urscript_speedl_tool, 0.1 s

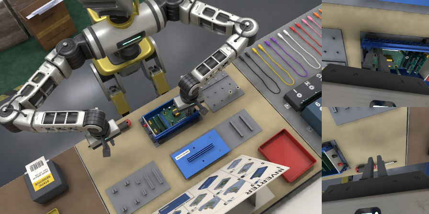R -263 1035 389, 0 100 0, -85 0 -53, 11. L 39 1101 547, 0 100 -1, -92 0 -40, 13. Base. Camera 1155, -6 89 46, 100 7 0

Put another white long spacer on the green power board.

speedl(in_tool([0.000, 0.000, 0.000, 0.00, 0.00, 0.00]), a=5) # right
rq_move(230) # right
speedl(in_tool([0.000, 0.000, 0.000, 0.00, 0.00, 0.00]), a=5) # left
rq_move(225) # left
set_base([0.000, 0.000, 0.00])
